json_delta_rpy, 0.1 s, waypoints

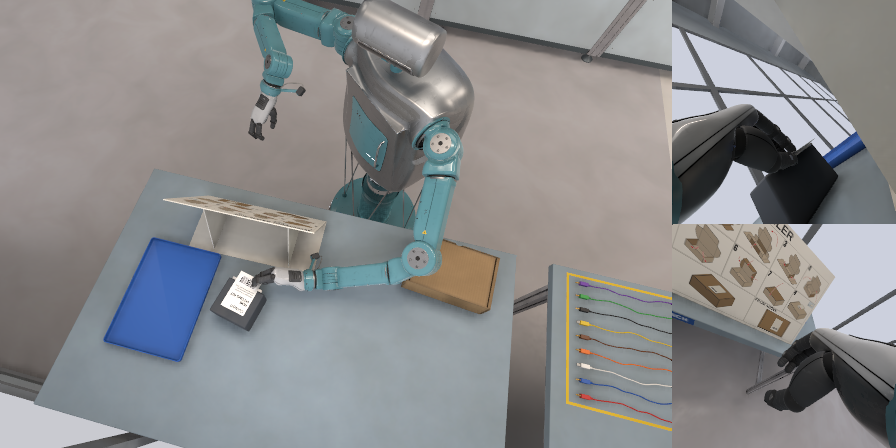R 409 -187 1013, 0 0 -100, 94 34 0, 40, tips 15 19 124, 21 75 125, 4 75 125. L 664 232 940, 80 -36 -47, -43 20 -88, 0, tips 15 -39 125, 21 -53 126, 4 -55 126. Base. Camera 646 583 2056, -23 -32 -92, -85 52 3

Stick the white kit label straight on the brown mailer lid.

{"right": {"position": {"x": 0.6, "y": 1.0, "z": 0.1}, "rotation": {"roll": 0.1, "pitch": 0.1, "yaw": -0.1}, "thumb": {"thumb_x": 0.1, "thumb_y": -0.5, "thumb_z": -0.2}, "index": {"index_x": 0.0, "index_y": 0.4, "index_z": 0.0}, "middle": {"middle_x": 0.3, "middle_y": -1.0, "middle_z": 0.0}}, "left": {"position": {"x": 1.4, "y": 0.0, "z": -1.8}, "rotation": {"roll": 0.0, "pitch": 0.1, "yaw": 0.0}, "thumb": {"thumb_x": 2.0, "thumb_y": -18.4, "thumb_z": -8.3}, "index": {"index_x": -1.9, "index_y": 16.0, "index_z": -6.1}, "middle": {"middle_x": -0.1, "middle_y": 8.1, "middle_z": -4.4}}, "base": {"forward": 0.1, "left": -0.3, "turn_left": 0.0}}
